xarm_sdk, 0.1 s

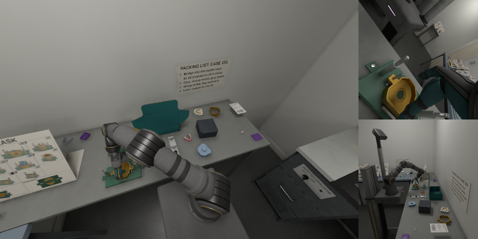R 329 353 72, 1 18 -98, -100 4 0, 81, tips 12 -11 103, 18 89 104, 3 90 106. Base. Camera 14 135 705, 63 -21 -74, -32 -95 0
arm.set_servo_cartesian([328.6, 353.0, 71.9, -179.8, 10.3, -92.0])
arm.set_gripper_position(850)
arm.move_thumb(12.2, -10.8, 103.1)
arm.move_index(18.2, 88.7, 104.4)
arm.move_middle(3.5, 89.5, 105.6)
base.move(0.0, 0.0, 0.0)

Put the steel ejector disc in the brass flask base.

arm.set_servo_cartesian([328.7, 353.0, 122.0, -179.9, 10.3, -92.0])
arm.move_thumb(12.3, -10.4, 103.5)
arm.move_index(18.1, 88.0, 105.2)
arm.move_middle(3.5, 89.7, 105.6)
base.move(0.0, -0.2, 0.0)
